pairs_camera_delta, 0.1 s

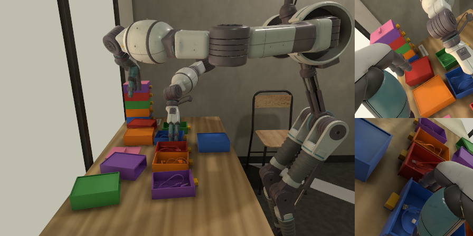R -8 105 1264, 4 95 31, -12 32 -94, 116, tips 22 -11 152, 30 128 153, 6 123 155. L -198 -125 1076, 3 95 31, -4 31 -95, 119, tips 21 19 149, 30 -135 151, 6 -136 151. Base. Camera 509, -3 -95 -31

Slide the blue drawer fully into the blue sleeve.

R: position x=+0 y=-15 z=-5 grip=-15 thumb thumb_x=+0 thumb_y=+14 thumb_z=+3 index index_x=+0 index_y=-8 index_z=+2 middle middle_x=+0 middle_y=-7 middle_z=+0 | L: position x=+0 y=+0 z=+0 thumb thumb_x=+0 thumb_y=+0 thumb_z=+0 index index_x=+0 index_y=+0 index_z=+0 middle middle_x=+0 middle_y=+1 middle_z=+0 | base forward=+0 left=+0 turn_left=+0.0
